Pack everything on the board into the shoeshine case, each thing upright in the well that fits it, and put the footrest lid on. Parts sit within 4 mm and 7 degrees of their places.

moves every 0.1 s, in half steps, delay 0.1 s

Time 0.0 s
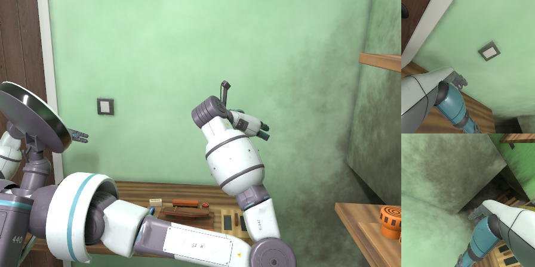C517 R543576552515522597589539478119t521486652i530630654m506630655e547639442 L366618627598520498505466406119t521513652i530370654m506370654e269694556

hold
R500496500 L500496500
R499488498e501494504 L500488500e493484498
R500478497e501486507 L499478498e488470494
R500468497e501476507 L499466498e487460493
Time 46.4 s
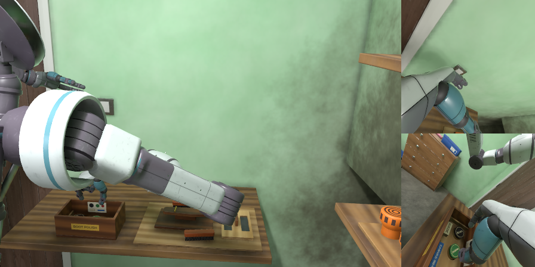C517 R396664567492598520402488517041t522516653i521599654m509554592e518625494 L366559627598520497504466406119t521513652i530370654m506370654e261627546

R601500538504524499500
R599502539506522498500
R601502538506522498500
R601504538506524498500
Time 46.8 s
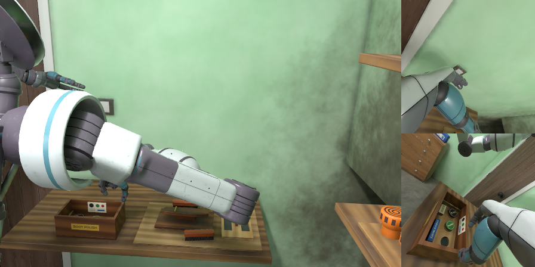C517 R416664575496597524406488533041t522516653i521599654m509554592e528618483 L366559627598520497504466406119t521514652i530370654m506370654e261626546

R601504538504524499500m500500501
R601506538504522499500
R600506541504522499500
R599508539504522499500
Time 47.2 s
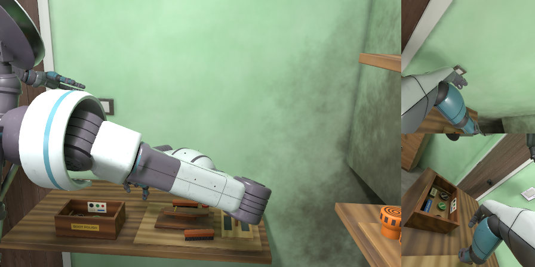C517 R438664583500596527413487547041t522516653i521599654m509554593e534611473 L366559627598520497504466406119t521514652i530370654m506370654e261626546

R599510539503522500500
R601512538500522500500
R600510541500522500500e512478486
R599512539497524500500e510480490
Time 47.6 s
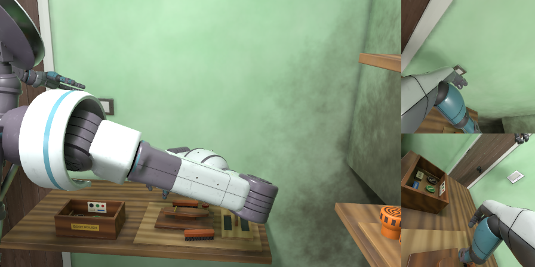C517 R459667592504596527421486560041t522516653i521599654m509554593e537607468 L366559627598520497505466406119t521513652i530370654m506370654e261626546

R600514541497524500500
R599518539494522499500
R599520539493522501500
R598520541493522501500
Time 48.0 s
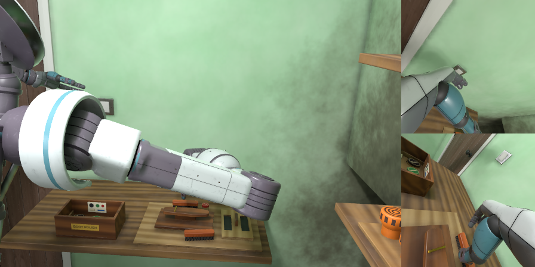C517 R479670600508597523432488573041t522516653i521599654m509554593e538604467 L366560627598520497505466406119t521513652i530370654m506370654e261626546

R598524541490522500500
R591528538492522499500
R581530536492520499500
R568532528493516498500
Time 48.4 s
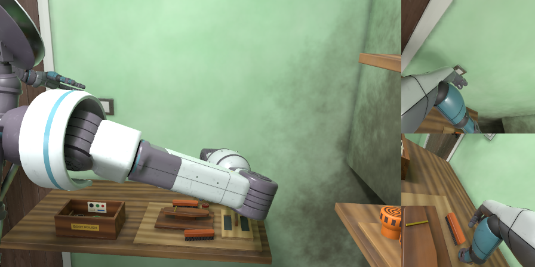C517 R497674607510598516443492582041t522516653i521599654m509554593e537605470 L366559627598520498505466406119t521514652i530370654m506370654e261626546

R550532522496512498500
R530532512499508498500
R515526506
R506514501
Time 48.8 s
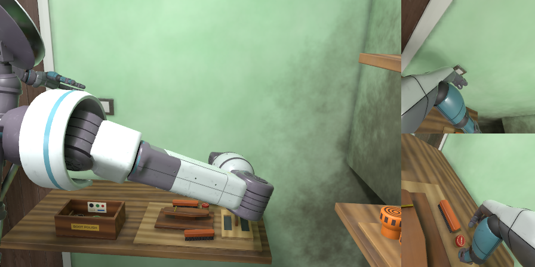C517 R509682611511599511451496587041t522516653i521599654m509554593e535608474 L366560627598520497505466406119t521514652i530370654m506370654e261626546

hold
hold
R497500500500502500500
hold
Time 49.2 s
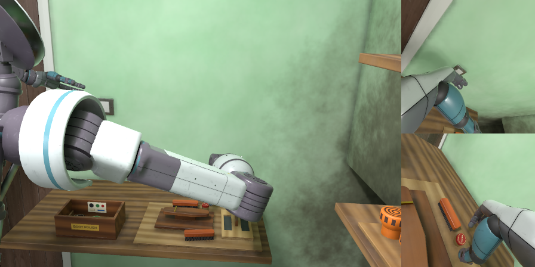C517 R509683611511599511451496587041t522516653i521599654m509554593e535609474 L366559627598520497505466406119t521514652i530370654m506370654e261626546

hold
R501522502499498498500t499502500i500498500e498502507
R501542502t499505500i500495500
R500542503t500508500i501492500
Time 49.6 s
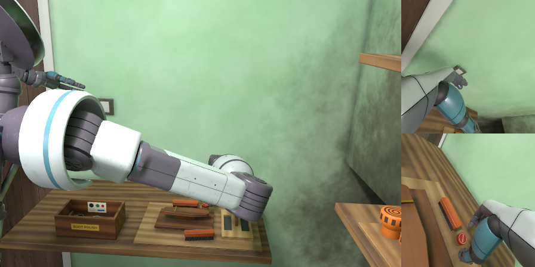C517 R509686611512599511451496587039t521517653i521598654m509554593e535609474 L366559627598520497504466406119t521514652i530370654m506370654e261626546

R501526502t500510500i501490500
R500512500t500510500i501489500
Rt500509500i501489500
Rt500509500i501490500
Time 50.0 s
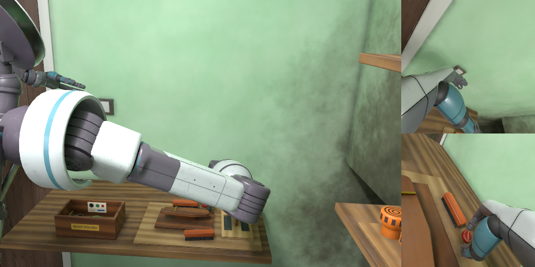C517 R509691611512599511451496587022t521528653i522586654m509554593e533611475 L366559627598520497504466406119t521513652i530370654m506370654e261626546

Rt500509500i501490500
R500502500t500499500i500499500
Rt501504499i501495498m500500497
Rt502510497i502490496m500499496
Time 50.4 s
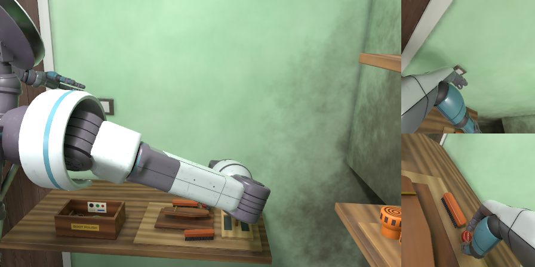C517 R509690611512599511451496587017t521530653i523582655m509554593e533611475 L366559627598520497504466406119t521514652i530370654m506370654e261626546

R500500500t502512497i502488497
R500486500t502514497i502487497m500500496
R497468500t501513497m500500496
R490444497502500499500m500500496
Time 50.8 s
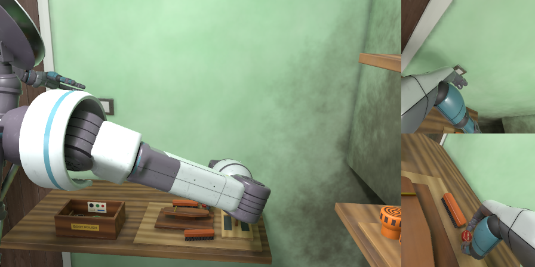C517 R509689611512599511451497587015t522532653i523581654m509554588e534611475 L366560627598520497504466406119t521513652i530370654m506370654e261626546

R478430492503498500500m500500496
R461420482506498501500
R440420476508498501500m500500496
R424430468511496501500
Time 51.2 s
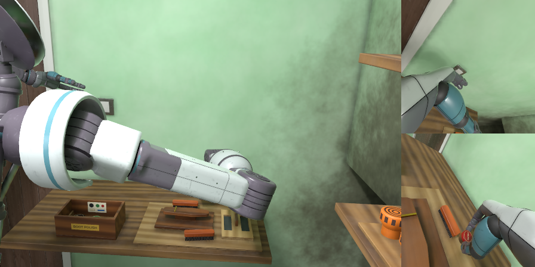C517 R503674609512598514450494587015t521532653i523581654m509554583e536606472 L366559627598520497504466406119t521513652i530370654m506370654e261626546

R413442464512494503500m500501497
R406456461512494503500e511484471
R404466461511496504500
R400476459509496505500m500501498
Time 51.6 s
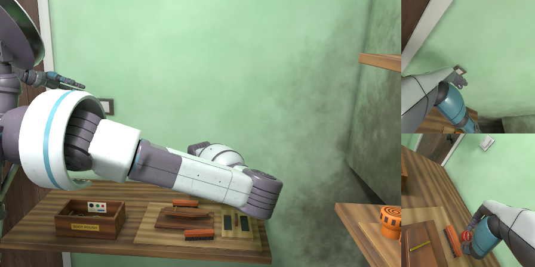C517 R485663602511597523448486584015t521532653i523581654m509555580e539602465 L366559627598520497504466406119t521513652i530370654m506370654e261626546

R398482458506496505500
R397488459504494505500
R398492460502494506500
R398498460499496506500
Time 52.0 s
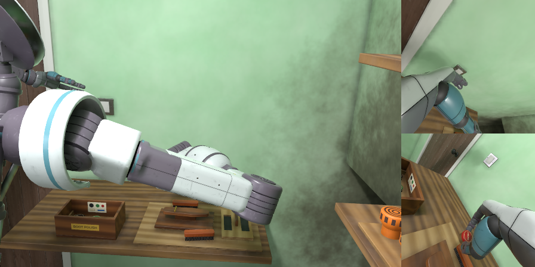C517 R464659594507596528446480582016t521532653i523581654m509556578e539605463 L366559627598520497504466406119t521514652i530370654m506370654e261626546

R398500460498496504500
R396504462497496505500
R398506460495496504500
R398510460495496504500e469550529
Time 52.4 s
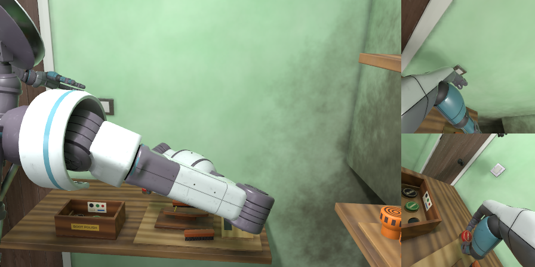C517 R442659586503596527445479581016t521532653i523581654m509556578e534613466 L366559627598520497504466406119t521514652i530370654m506370654e261626546

R398514460497496502500e465554530
R402516462e458558528
R409516465498498501500
R424516471500498500500
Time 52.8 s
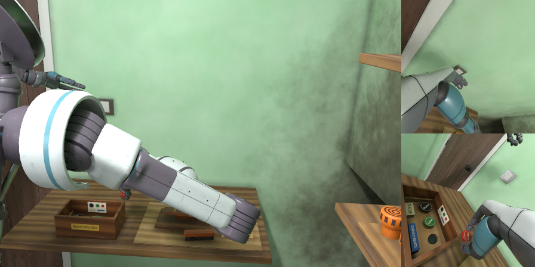C517 R421662578501597525443480580016t521532653i523581654m509556578e527625472 L366559627598520497504466406119t521513652i530370654m506370654e261626546

R440520476500496500500
R459518484501498502500
R477514490
R491508495
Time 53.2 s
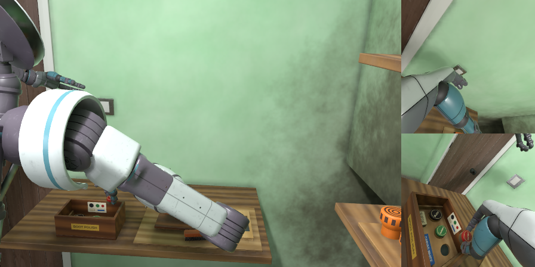C517 R410665573500597526442479579016t521532653i523581654m509556578e520634474 L366559627598520497504466406119t521513652i530370654m506370654e261626546

hold
hold
hold
R500514500
R500530500502500499500
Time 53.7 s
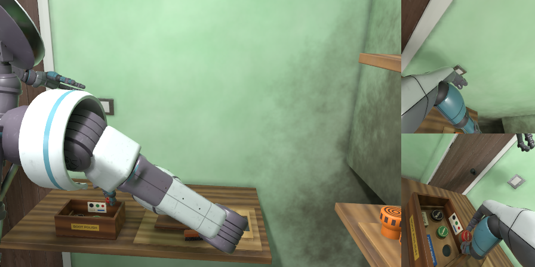C517 R409666573500597526442479579016t521532653i523581654m509556578e519635474 L366559627598520497504466406119t521513652i530370654m506370654e261626546

R500548500
R500558503503498500500
R500562500
R500556500
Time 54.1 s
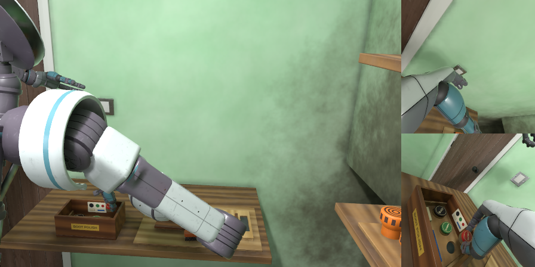C517 R409675573500596526442479578016t521532653i523581654m509556578e517638471 L366559627598520497505466406119t521514652i530370654m506370654e261626546

R499546498
R500536500
R500524500
R502516499
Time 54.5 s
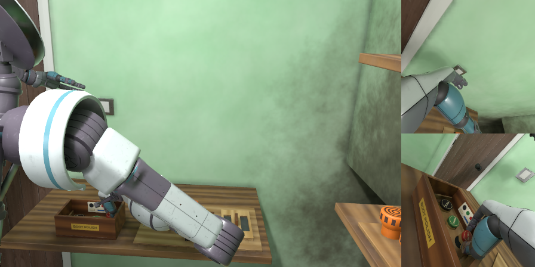C517 R409685573500596527441478578016t521532653i523581654m509556578e516641467 L366559627598520497505466406119t521514652i530370654m506370654e261626546

R504516499
R507514499500500500500e504498499
R507512502494500495500e502494516
R504512505488500491500e496496534
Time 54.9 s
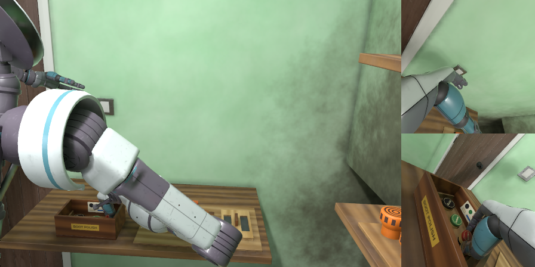C517 R409687573502597526442480579016t522532653i523581655m509556578e515642468 L366560627598520498505466406119t521514652i530370654m506370654e261626546

R502510509484498490500e489496544
R498510507481498489500e486500547
R498504507488498491500e490498533
hold
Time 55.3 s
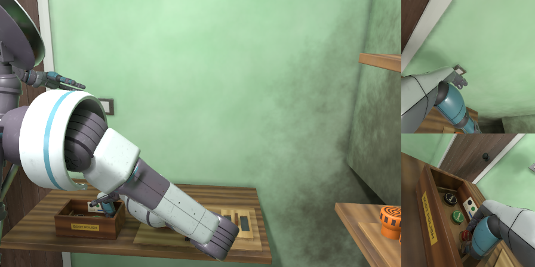C517 R409689573510598515441493580015t522532653i523581655m509556578e512642476 L367559627598520497504466406119t521514652i530370654m506370654e262626546

hold
hold
R500502500t502509498i501490497
R500502500t500503499i500497499
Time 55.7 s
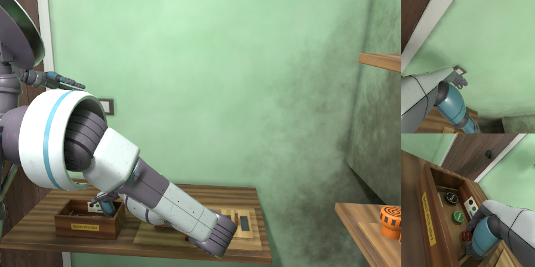C517 R409689573511598514440496580016t521532653i523581655m509556578e512642478 L366559627598520497504466406119t521514652i530370654m506370654e261626546

Rt500499500i500501500
R502502499
Rt500499500
Rt500498500i500500499
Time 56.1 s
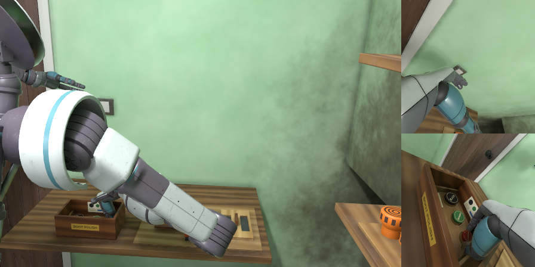C517 R409689573511598514440496580017t521532652i523583655m509556578e512642478 L366559627598520497504466406119t521513652i530370654m506370654e261626546

Rt500496500i500502500
R502500499t500494500i499504500
R502490499i500503500
R499476498t501495501
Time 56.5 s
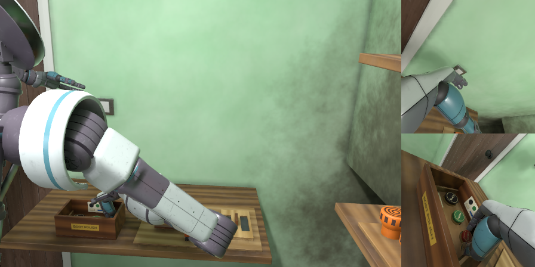C517 R409689573511598513440496580021t521529652i523585655m509556578e512642478 L366560627598520497504466406119t521514652i530370654m506370654e261626546

R499454498
R495436497
R489416496t499501500i499501500m500499505
R491410495t499503500m500498509
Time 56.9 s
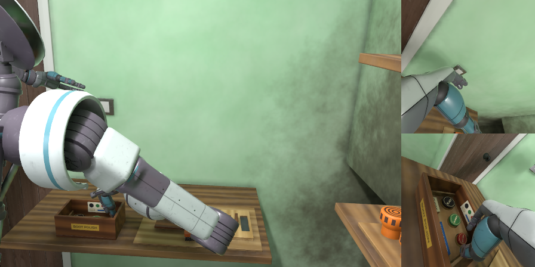C517 R409681573511598514440495580027t522524653i523587654m509556578e513640480 L366559627598520497504466406119t521513652i530370654m506370654e261626546

R527426499500494503500i499501500m500499510
R570452501501486504500t500502500m499500508e571424470
R601470505505482506500i500501500m499500506
R611482505505482506500m500500503
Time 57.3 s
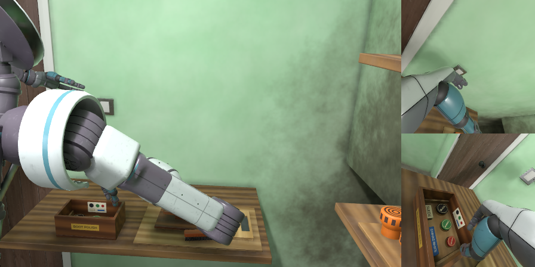C517 R414666572509598515437494577023t521527653i522588654m509554589e520631480 L366560627598520497504466406119t521514652i530370654m506370654e261626546

R611494505505482503500m500500502
R609496506507482502500
R609498506507482499500
R609498506506482495500
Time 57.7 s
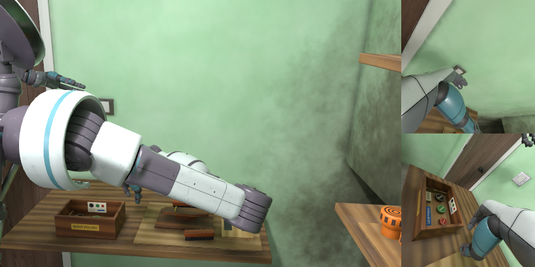C517 R436663573505598520427489568024t521527653i522589654m508554592e535612466 L367559627598520497504466406119t521514652i530370654m506370654e262626546

R608502505507482492500
R606502506505484491500
R606504506504484489500
R606504506500484487500
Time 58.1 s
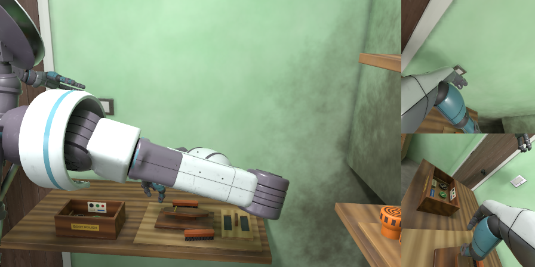C517 R458663575506596526419490557024t521527653i522589654m508554592e542596456 L366559627598520497504466406119t521514652i530370654m506370654e261626546

R606506506499484488500
R606506509495486491500
R607508508493486491500
R607508508491484492500
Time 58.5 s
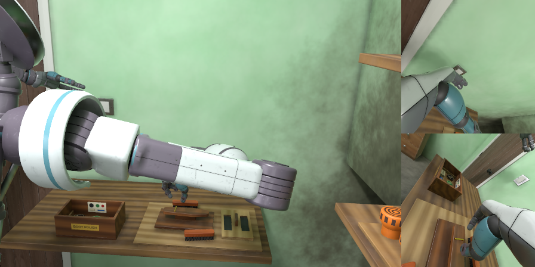C517 R480664576510596526412496548024t521527653i522589654m508554592e544588452 L366559627598520497504466406119t521514652i530370654m506370654e261626546

R607510508489482496500
R606512509486482498500e498506520
R607514510484482502500e496514531
R607516510481482505500
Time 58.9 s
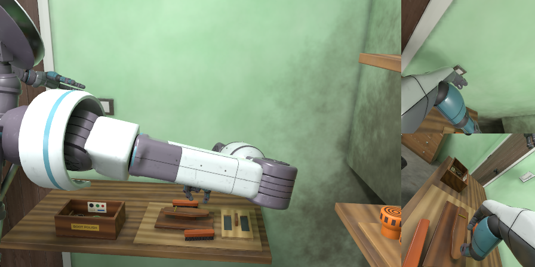C517 R503667577510597521407502536024t521527653i522589654m508554592e545588453 L366559627598520498505466406119t521514652i530370654m506370654e261626546

R606522509481482508500
R605522512482482509500
R600528508480484510500
R590532508482486509500
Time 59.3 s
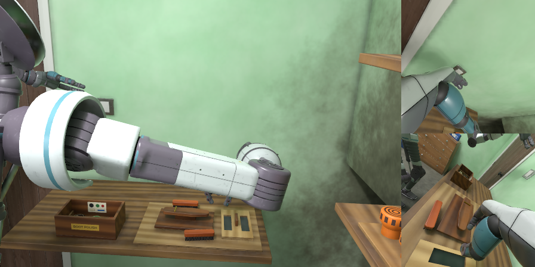C517 R525670578501599511403499523024t521527653i522589654m508554592e542594462 L366559627598520498505466406119t521514652i530370654m506370654e261626547

R572534507485488507500
R552536505490490503500
R530534502493494501500
R516526501e490504523
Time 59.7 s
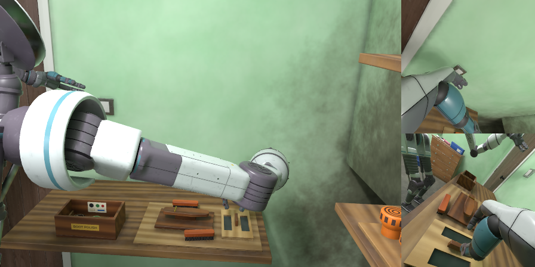C517 R540676579493600501401493514024t521527653i522589654m508554592e537602477 L366560627598520498505466406119t521514652i530370654m506370654e261626546

R504516499
hold
hold
hold
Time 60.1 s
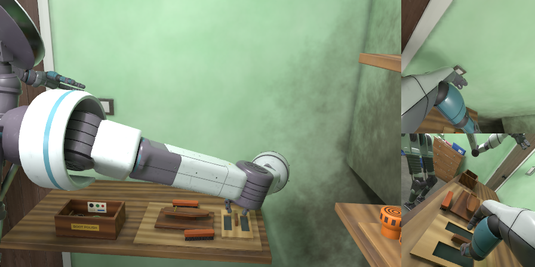C517 R542680579493600500401493514024t521527653i522589654m508554592e536603480 L366559627598520497505466406119t521513652i530370654m506370654e261626546

R501516502t500501500
R501532502t500505500i500496500
R500536500498498501500
R500524500t500504500
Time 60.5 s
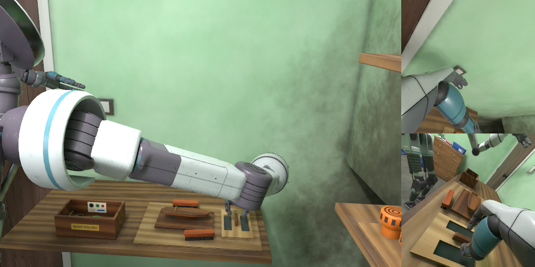C517 R542683579493600499401494514022t521529653i522588654m508554592e535604481 L366559627598520497505466406119t521514652i530370654m506370654e261626546

R500516500t500504500i500496500
R500510500
R500506500t500504500i500496500
Rt500503500i500496500
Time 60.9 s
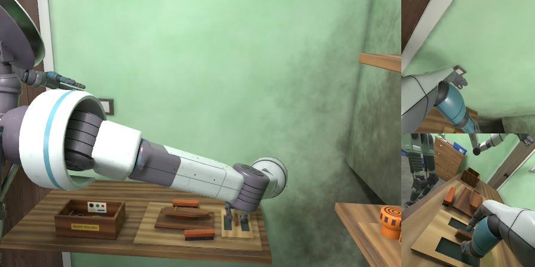C517 R542687579493600499401493513014t521534653i523584654m508554592e534606483 L366559627598520497504466406119t521514652i530370654m506370654e261626546

Rt500503500
Rt500504500i501496500
Rt500504500i501496500
Rt500504500
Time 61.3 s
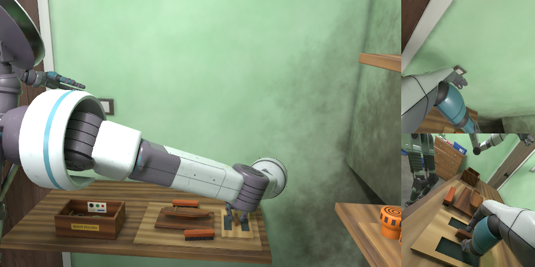C517 R542687579493600499401493513008t522538653i523580655m508554592e534606483 L366559627598520497505466406119t521513652i530370654m506370654e261626546

Rt500504500i500496500
Rt500504500i500496500
Rt500504500i500496500
Rt499499500i500496500
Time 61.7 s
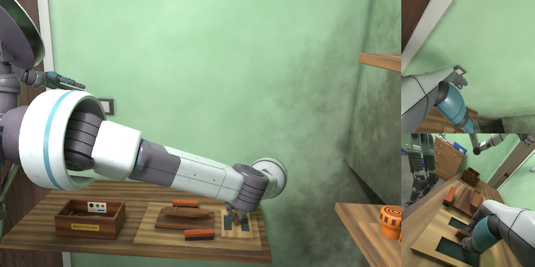C517 R542687579493600499401493513001t522543653i524575655m508554592e534606483 L366559627598520497504466406119t521513652i530370654m506370654e261626546

Rt500499500i500498500
Rt500506498i501495498m500500499
Rt501513496i502490496m500500496
Rt502517495i503485495
Ri502486495m500500496
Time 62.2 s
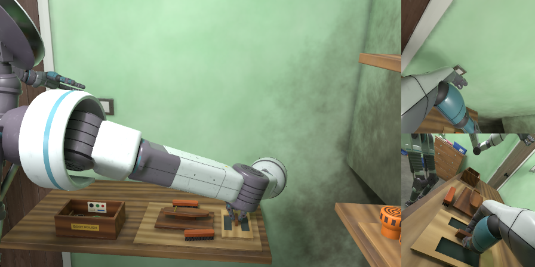C517 R542687579493600499401493513000t522544653i524572654m508554591e534606483 L366560627598520497505466406119t521513652i530370654m506370654e261626546

R500496500t501515495m500500496
R499484498m500500496
R497466500500502500500m500500496
R492442499500504500500m500500496
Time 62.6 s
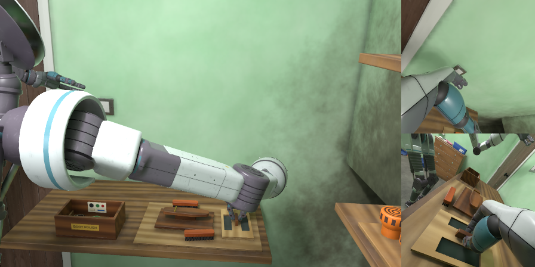C517 R542687579493600499401493513000t521545653i524572654m508554586e534606482 L366560627598520497505466406119t521514652i530370654m506370654e261626546

R482424499500506500500
R469410499502510499500t502514495m500500496e527458456
R452406500503516500500e529452447
R435410498503522500500
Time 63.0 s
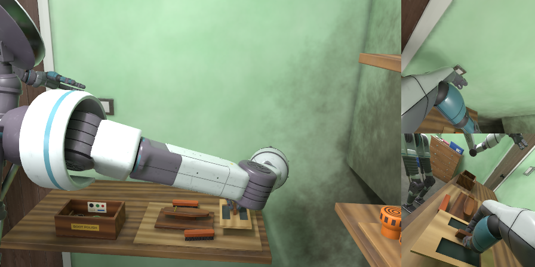C517 R538672579494600499402494517000t521545653i524572654m509554581e538600476 L366559627598520497504466406119t521513652i530370654m506370654e261626546

R421420496506526501500m500502499
R409432497507530499500
R402442498508532501500
R396454497508534501500
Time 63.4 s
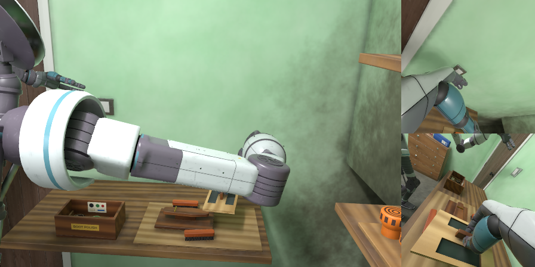C517 R523656579497600503406496535000t521545652i524572654m509556579e543590462 L366559627598520497504466406119t521513652i530370654m506370654e262626546

R395460498510536503500
R389470498508536504500
R389476498509536505500e506470472
R386482497508536507500
